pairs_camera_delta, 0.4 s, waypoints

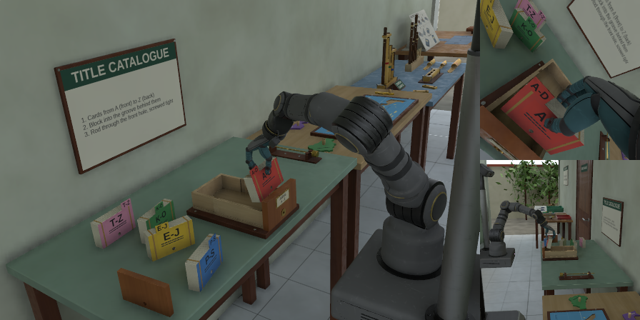R 57 27 1256, 16 89 44, -83 -12 55, 25, tips 13 19 104, 17 57 105, 3 56 105. Base. Camera 677, -7 -92 -39

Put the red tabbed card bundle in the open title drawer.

position x=+1 y=+21 z=+1 rotation rx=-0.1 ry=-0.7 rz=-1.1 grip=-14 thumb thumb_x=+0 thumb_y=+28 thumb_z=-10 index index_x=+0 index_y=-17 index_z=-6 middle middle_x=+0 middle_y=-9 middle_z=-3 | base forward=+0 left=+0 turn_left=+0.0
